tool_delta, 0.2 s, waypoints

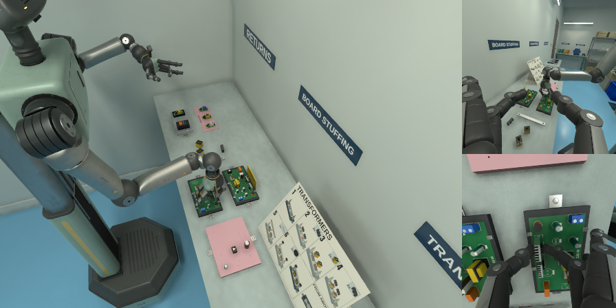R -82 1079 743, -1 100 -1, -95 -1 -32, 9, tips 0 -14 144, 23 87 141, 0 13 146, -23 82 144. L -316 715 1155, 62 9 -78, -78 1 -62, 39, tips 0 29 145, 23 -99 132, 0 -28 146, -23 -99 132. Base. Camera 1125, 0 73 68, 100 0 0

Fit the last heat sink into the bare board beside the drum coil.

R500501503501500500491t500508497i500500500m500487494r500500500 L500500500500500500501t500501500i500496496m500500500r500496496 B500500500
